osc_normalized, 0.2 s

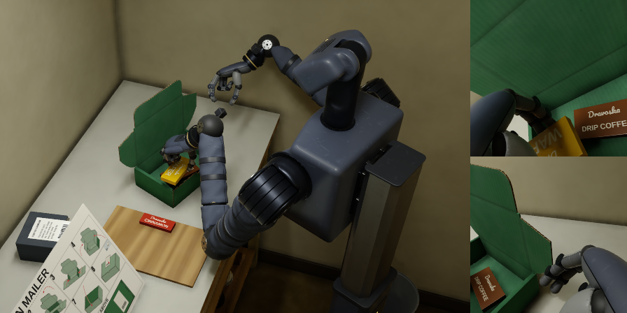R 576 -220 175, -26 59 -77, 91 41 0, 42, tips 15 18 124, 24 75 126, 6 76 126, -10 41 66, -21 40 59. L 510 48 120, 0 1 -100, -97 -23 0, 45, tips 15 -18 124, 24 -77 125, 6 -77 125, -10 -43 56, -22 -42 51. Base. Camera -499 1075 1486, 45 -58 -68, -76 -64 4

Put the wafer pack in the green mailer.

[0.000, 0.000, 0.000, 0.000, 0.000, 0.000, 0.12, 0.000, 0.000, 0.000, 0.000, 0.000, 0.000, 0.000, 0.000, 0.000, 0.000, 0.000, 0.000, 0.000, 0.000, 0.000, 0.186, -0.211, -0.068, 0.004, -0.009, -0.197, 0.38, 0.000, 0.000, 0.000, 0.000, 0.000, 0.000, 0.000, 0.000, 0.000, 0.000, 0.000, 0.000, 0.000, 0.000, 0.000, 0.000, 0.000, 0.000]
